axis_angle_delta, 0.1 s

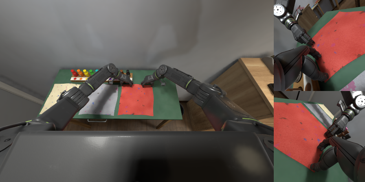R 523 -84 813, 0 0 -100, 2 100 0, 51, tips 13 7 105, 20 71 105, 6 71 105, -8 34 55, -18 33 50. L 529 83 813, 0 0 -100, 2 100 0, 53, tips 13 -7 104, 20 -72 105, 5 -72 105, -8 -34 55, -18 -33 50. Base. Head 0 62. Camera 118 0 1493, 47 0 -88, 0 -100 0

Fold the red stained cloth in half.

right position: -0.1 0.1 -0.2; rotation: -0.73 0.68 -0.01 0.1; gripper: 3.1; thumb: 0.0 1.7 -0.3; index: 0.0 -0.9 0.0; middle: -0.1 -0.9 -0.1; ring: 0.0 0.0 -0.1; little: 0.0 0.0 -0.2
left position: 0.0 -0.2 -0.1; rotation: 0.82 0.57 0.09 0.1; gripper: 3.2; thumb: 0.1 -1.9 -0.2; index: 0.0 0.9 0.0; middle: 0.0 0.9 -0.2; ring: 0.0 0.0 -0.2; little: 0.0 0.0 -0.1
head: -0.1 0.0
